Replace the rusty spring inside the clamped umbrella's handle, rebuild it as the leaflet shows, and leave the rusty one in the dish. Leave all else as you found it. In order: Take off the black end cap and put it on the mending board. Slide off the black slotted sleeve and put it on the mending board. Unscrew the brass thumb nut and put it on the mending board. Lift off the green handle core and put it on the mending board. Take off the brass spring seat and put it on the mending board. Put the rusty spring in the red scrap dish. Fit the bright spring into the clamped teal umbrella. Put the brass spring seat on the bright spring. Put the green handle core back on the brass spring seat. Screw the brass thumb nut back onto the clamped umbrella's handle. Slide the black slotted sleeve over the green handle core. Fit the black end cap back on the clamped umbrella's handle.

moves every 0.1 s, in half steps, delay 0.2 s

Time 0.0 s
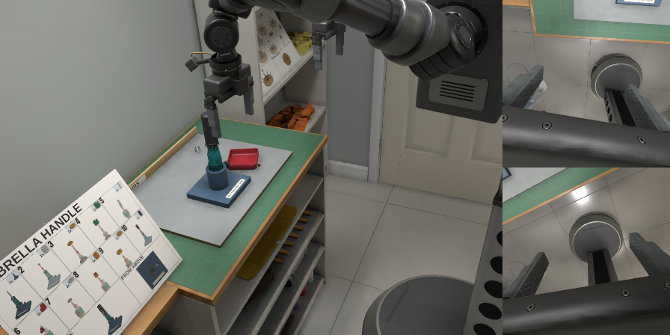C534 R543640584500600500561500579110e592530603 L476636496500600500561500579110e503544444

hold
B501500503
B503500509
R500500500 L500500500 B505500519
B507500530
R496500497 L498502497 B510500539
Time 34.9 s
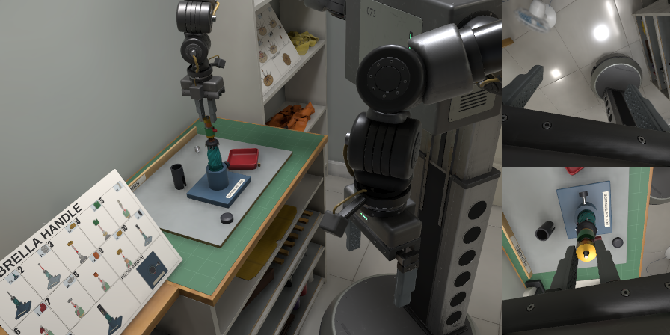C534 R452664556500600501598500480025e469569608 L530636375500600500463500593110e589544372

R500500500500380500500
R500500500500380500500e500506504
R500500500500382500500
R500500500500390500500
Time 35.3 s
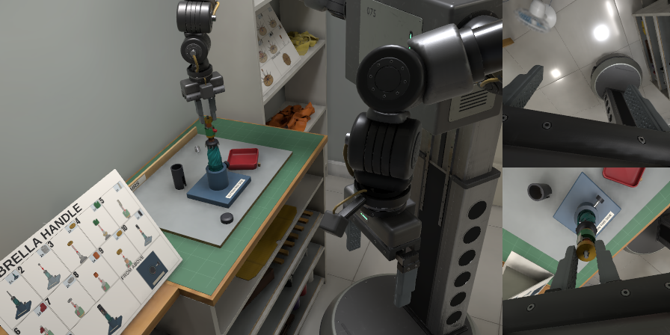C534 R452664555500600500574500568025e469568608 L530637375500600500463500593110e589544372

R501500502500428500500
R501500502500470500500
hold
hold
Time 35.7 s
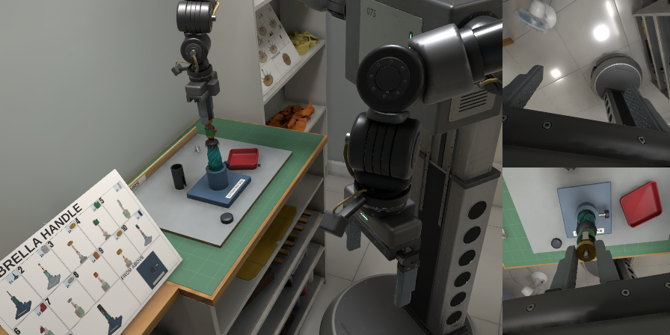C534 R452664555499600500531500595025e469569608 L531637375500600500463500593110e589544372

R501500502500500500510
R501500502500500500508
hold
hold
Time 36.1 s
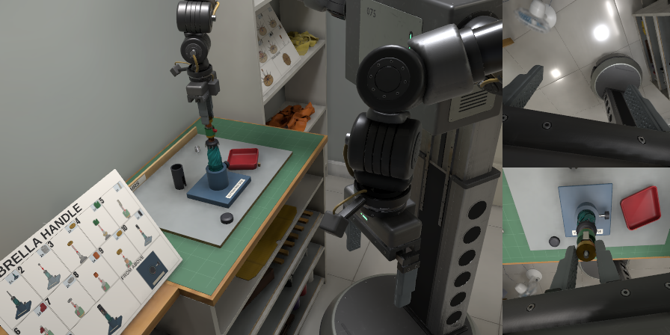C534 R452664556500600500530500595035e469569608 L531637375500600500463500593110e589544372

R500500500500508500500
R500500500500546500500
R500500500500588500500
R500500500500612500500e499504503
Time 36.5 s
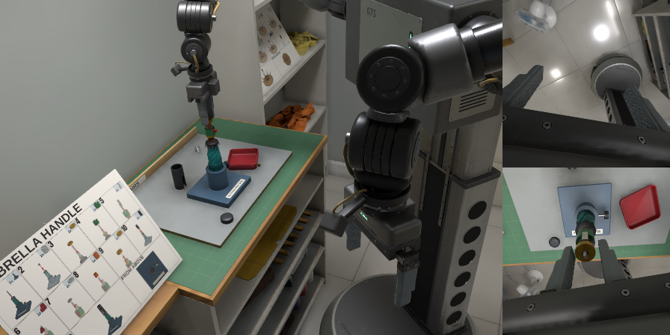C534 R452664556500600500548500588033e469569608 L531636375500600500463500593110e589544372

R500500500500618500500
R502498499500620500500
R502500499500620500500
R503500501500618500500e499506503
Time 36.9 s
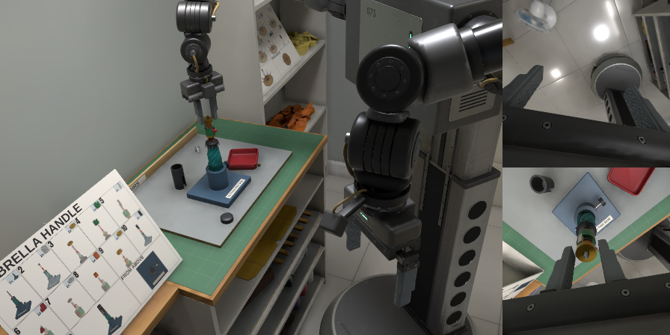C534 R452664556500600500594500535033e469571609 L531636375500600500463500593110e589544372

R502500499500620500500
R500498500500620500500
R500500500500618500500
R500500500500618500500e500506504
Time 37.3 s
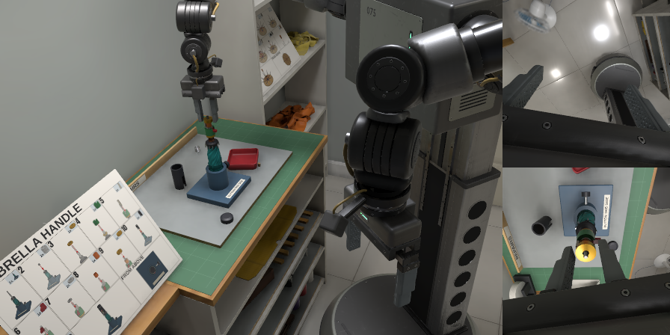C534 R453664555500600500584500446033e469572609 L531637375500600500463500593110e589544372

R500500500500620500500
R500500500500620500500
R501500497500618500500e500496496
R500500500500618500500e502486495
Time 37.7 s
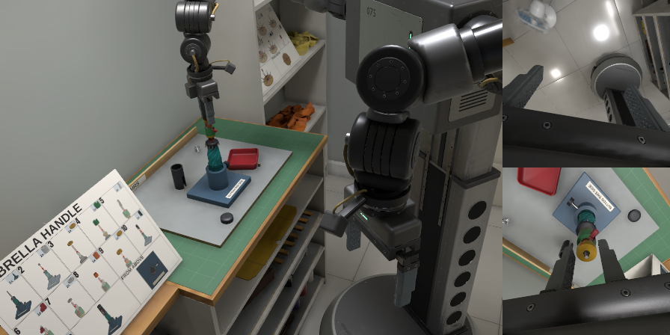C534 R453664555500600500528500404033e469574610 L531637375500600500463500593110e589544372

R500498500501618502500
R500500500500620500500
R500500500500620500500e499506503
R498500501500620500500
